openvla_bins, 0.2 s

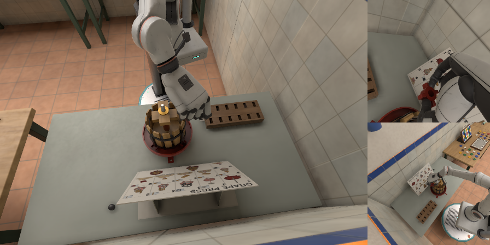R 31 -34 632, 2 50 87, 71 61 -36, 16, tips 24 37 155, 26 86 156, 9 64 89, -14 61 79, -31 60 72. Base. Camera 806, 0 -48 -88

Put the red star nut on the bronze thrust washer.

93 115 117 128 134 137 1 128 128 129 128 128 127 128 128 128 128 128 128 128 128 128 128 128 128
